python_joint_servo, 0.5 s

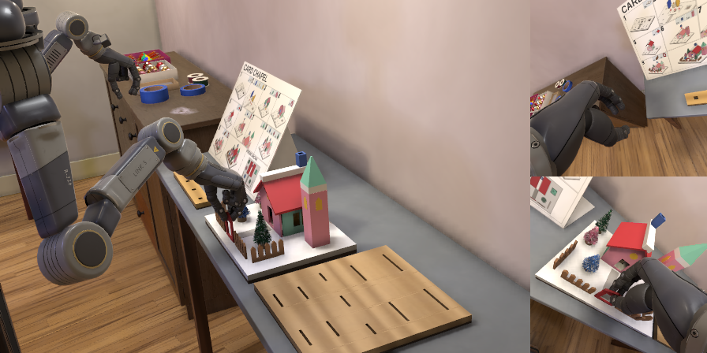R joints 66 25 -103 112 -1 -76 43, 432 -112 63, 3 1 -100, 100 2 3, 1, tips 15 38 125, 24 54 126, 6 54 126, -10 43 57, -22 42 51. L joints 107 46 -61 120 48 -94 10, 333 471 223, 0 1 -100, -91 -42 0, 28, tips 15 -25 124, 24 -68 125, 6 -68 125, -10 -40 66, -21 -39 59. Torso joints 617. Base. Camera 136 -1258 635, 30 87 -39, 93 -36 -9
right.servo_j([1.158, 0.435, -1.790, 1.961, -0.009, -1.330, 0.758])
right.gripper.move(0.001)
right.move_thumb(0.015, 0.038, 0.125)
right.move_index(0.024, 0.054, 0.126)
right.move_middle(0.006, 0.054, 0.126)
right.move_ring(-0.010, 0.043, 0.057)
right.move_little(-0.022, 0.042, 0.051)
left.servo_j([1.861, 0.808, -1.061, 2.090, 0.835, -1.644, 0.171])
left.gripper.move(0.028)
left.move_thumb(0.015, -0.025, 0.124)
left.move_index(0.024, -0.068, 0.125)
left.move_middle(0.006, -0.068, 0.125)
left.move_ring(-0.010, -0.040, 0.066)
left.move_little(-0.021, -0.039, 0.059)
torso.move(0.617)
base.move(0.000, 0.000, 0.000)

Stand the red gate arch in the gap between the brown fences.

right.servo_j([1.149, 0.434, -1.779, 1.963, -0.009, -1.337, 0.755])
right.gripper.move(0.015)
right.move_thumb(0.015, 0.032, 0.125)
right.move_index(0.024, 0.062, 0.126)
right.move_middle(0.006, 0.062, 0.126)
right.move_ring(-0.010, 0.041, 0.060)
right.move_little(-0.022, 0.041, 0.055)
left.servo_j([1.862, 0.808, -1.060, 2.091, 0.836, -1.644, 0.170])
left.move_thumb(0.015, -0.026, 0.124)
